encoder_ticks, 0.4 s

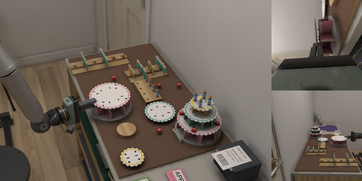R joints 67 64 12 100 102 76 103, 520 -368 84, 97 23 0, 0 0 -100, 3. Torso joints 531. Base. Camera 274 -1447 1004, 29 73 -62, 93 -36 1
2814,2776,2182,3190,3204,2911,3222,3,531,0,0,2048

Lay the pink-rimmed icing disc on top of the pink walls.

2812,2780,2181,3191,3207,2915,3183,0,531,0,0,2048
